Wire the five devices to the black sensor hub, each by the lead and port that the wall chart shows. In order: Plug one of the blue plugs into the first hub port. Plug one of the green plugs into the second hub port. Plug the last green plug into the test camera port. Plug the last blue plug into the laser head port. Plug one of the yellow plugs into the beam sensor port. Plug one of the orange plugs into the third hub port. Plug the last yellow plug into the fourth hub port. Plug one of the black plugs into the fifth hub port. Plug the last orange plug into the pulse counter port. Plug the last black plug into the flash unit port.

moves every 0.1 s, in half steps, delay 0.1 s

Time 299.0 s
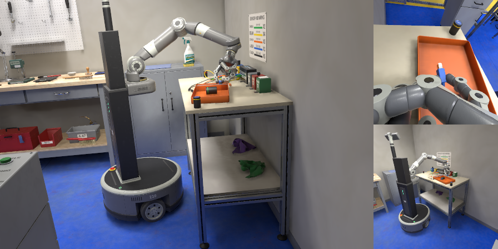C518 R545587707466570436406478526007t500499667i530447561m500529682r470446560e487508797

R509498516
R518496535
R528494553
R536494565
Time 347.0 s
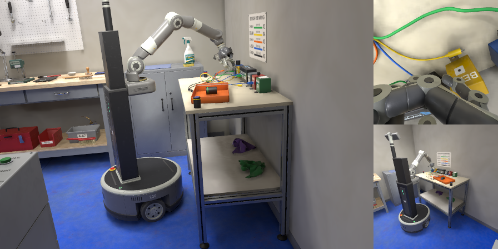C518 R579591846539590482557492582012t500488664i530447561m500523678r470446560e478497802

hold
R504514499
R509528498
R509538498
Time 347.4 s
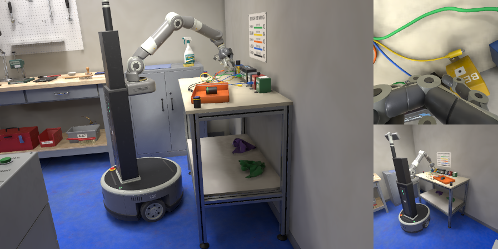C518 R580593846539590482557492582012t500488664i530447561m500523678r470446560e478498802

R507538499
R504536499
R504532499
R501522499
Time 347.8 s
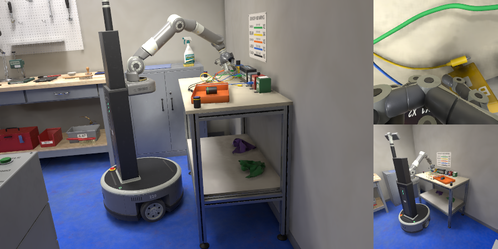C518 R581602846538590482557492582012t500488664i530447561m500523678r470446560e481502803

R500516500
R500512500
R499508499
R496504498
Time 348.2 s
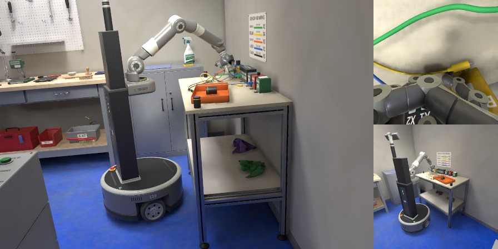C518 R581605846539590482557492582011t500488664i530447561m500522678r470446560e482503803

R490504498
R483504499m500499500
R477504502e493490493
R474504502m500498499e492490494
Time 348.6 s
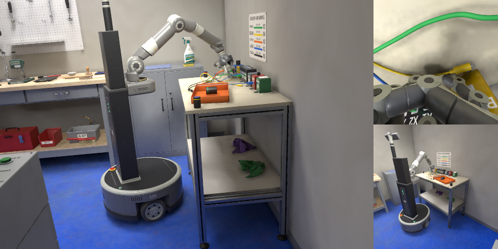C518 R579605846539590482557492582012t500488664i530447561m500523678r470446560e481502803

R472504502e489488497
R469504504
R469504504m500499500
R469502504m500500501
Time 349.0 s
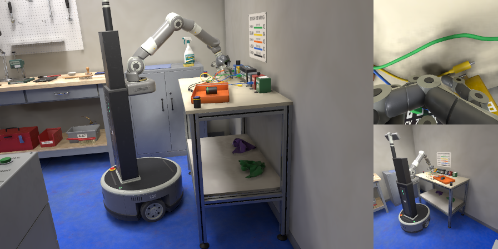C518 R573605846539590482557492582011t500488664i530447561m500522677r470446560e479499802

R469502504m500501502
R473504503m500502502
R477504502m500502502
R482506501499500501500
